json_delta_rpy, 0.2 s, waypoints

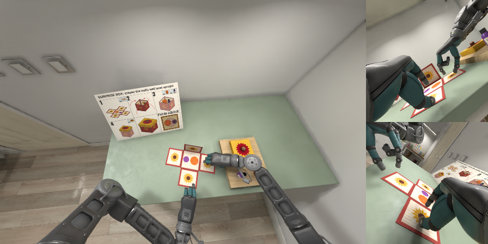R 342 -145 23, 8 39 -92, 17 90 40, 15, tips 16 27 123, 15 70 125, 6 43 74, -10 40 66. L 212 -48 40, 68 -15 -71, -70 13 -70, 18, tips 15 -24 124, 15 -70 125, 6 -43 75, -10 -41 66. Base. Head 0 62. Camera 225 -1 735, 47 0 -88, 0 -100 0

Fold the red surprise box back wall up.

{"right": {"position": {"x": -2.1, "y": 1.5, "z": -15.3}, "rotation": {"roll": 0.4, "pitch": -0.1, "yaw": 0.1}, "grip": 0.46, "thumb": {"thumb_x": -7.1, "thumb_y": -28.9, "thumb_z": 1.0}, "index": {"index_x": -0.5, "index_y": 0.2, "index_z": 0.2}, "middle": {"middle_x": 0.0, "middle_y": 0.0, "middle_z": 0.1}, "ring": {"ring_x": 0.0, "ring_y": 0.0, "ring_z": -0.7}}, "left": {"position": {"x": -1.0, "y": 1.0, "z": -4.8}, "thumb": {"thumb_x": 0.2, "thumb_y": -0.4, "thumb_z": 0.0}, "index": {"index_x": -0.1, "index_y": -0.1, "index_z": 0.0}, "middle": {"middle_x": -0.1, "middle_y": -0.1, "middle_z": 0.3}, "ring": {"ring_x": 0.0, "ring_y": 0.0, "ring_z": -0.1}}, "base": {"forward": 0.2, "left": -0.2, "turn_left": 0.0}, "head": {"pan": 0.2, "tilt": -0.1}}
